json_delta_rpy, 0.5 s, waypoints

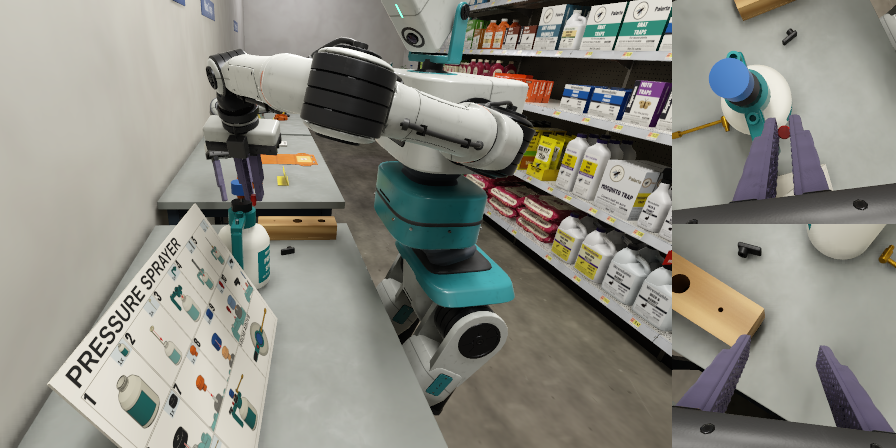R 487 -319 128, -18 43 -89, 92 40 0, 70. L 427 19 257, -10 -37 -92, -97 25 1, 12. Base. Camera 399 787 536, -17 -90 -41, -98 16 6

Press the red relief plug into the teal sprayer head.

{"right": {"position": {"x": -0.1, "y": 0.1, "z": -0.5}, "rotation": {"roll": 0.1, "pitch": 0.1, "yaw": 0.0}}, "left": {"position": {"x": 34.2, "y": -32.0, "z": 1.4}, "rotation": {"roll": -1.7, "pitch": -0.2, "yaw": 7.4}, "grip": 0.00}}
